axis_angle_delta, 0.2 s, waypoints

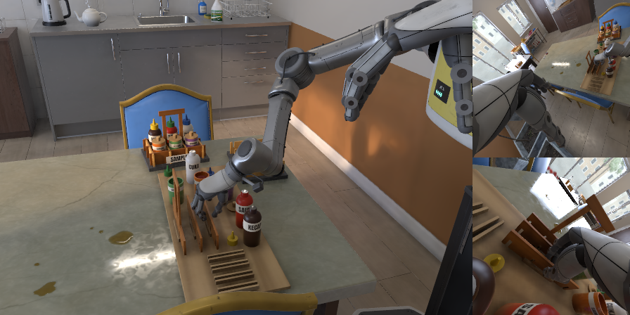R 683 -149 57, 10 -20 -98, 98 19 6, 16, tips 16 34 135, 25 67 135, 7 66 135, -11 44 71. L 453 401 589, 0 0 -100, -91 42 0, 104, tips 9 10 133, 25 -112 135, 7 -113 135, -11 -113 131. Base. Camera 694 829 763, -8 -88 -47, -100 8 1

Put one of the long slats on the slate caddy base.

right position: 0.0 0.0 -0.1; gripper: 1.6; thumb: 0.0 0.0 0.0; index: 0.1 0.0 0.0; middle: 0.0 0.0 -0.1; ring: 0.0 0.0 0.0
left position: 0.0 0.0 0.0
base: 0.0 0.0 0.0
